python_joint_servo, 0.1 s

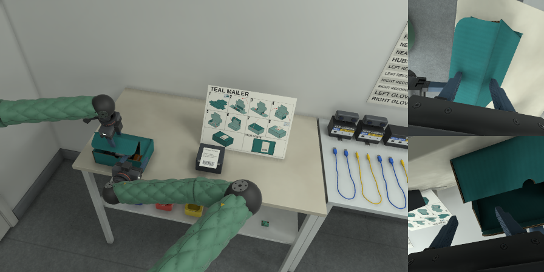R joints 97 33 -113 125 0 -91 112, 781 -42 909, 99 -2 -11, 2 100 5, 76. L joints 103 33 -95 100 91 -86 -22, 813 59 967, 18 0 -98, 98 1 18, 56. Torso joints 516. Base. Camera -26 -479 1891, 71 13 -69, 22 -97 5
right.servo_j([1.685, 0.579, -1.970, 2.177, -0.003, -1.581, 1.955])
right.gripper.move(0.076)
left.servo_j([1.802, 0.570, -1.659, 1.748, 1.588, -1.501, -0.387])
left.gripper.move(0.056)
torso.move(0.516)
base.move(0.000, 0.000, 0.000)

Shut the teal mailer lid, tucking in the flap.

right.servo_j([1.804, 0.717, -2.035, 2.267, 0.087, -1.262, 1.788])
left.servo_j([1.801, 0.571, -1.660, 1.749, 1.582, -1.497, -0.384])
